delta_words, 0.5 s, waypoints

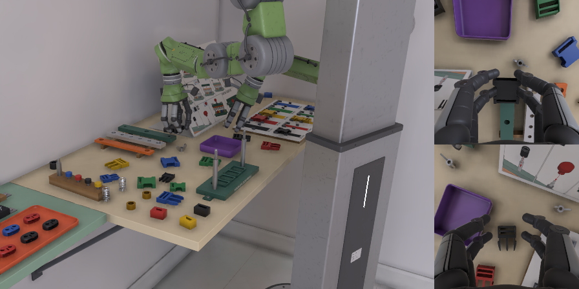R 78 596 1706, -38 93 3, 10 0 100, 54, tips 18 -35 147, 18 35 146, -18 35 146, -18 -35 146. L -106 591 1628, 14 99 -7, -46 0 -89, 24, tips 18 20 146, 18 -20 147, -18 -21 147, -18 22 147. Base. Camera 657, 1 37 93, 100 -4 0

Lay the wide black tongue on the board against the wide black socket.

R right 1 down 39 away 2 cw 1 close 14t500506500i500493500m500493501r500507501 L right 0 open 1t500501500i500500500m500511497r500488497 B500500500
